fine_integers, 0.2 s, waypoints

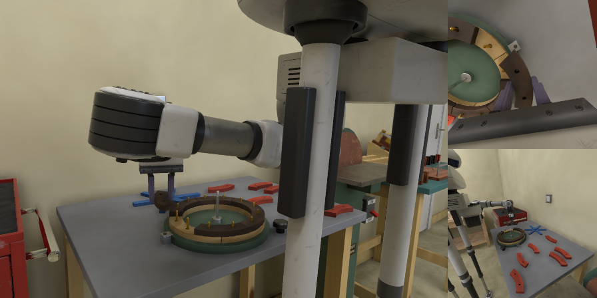R 575 170 96, 0 1 -100, 29 96 1, 37. Base. Camera -143 488 351, 80 -58 -15, -59 -81 3
57490,17041,9574,4619,31040,88,3697,0,0,0

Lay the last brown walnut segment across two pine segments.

53023,15222,9566,1489,31433,50,2724,-4,0,0
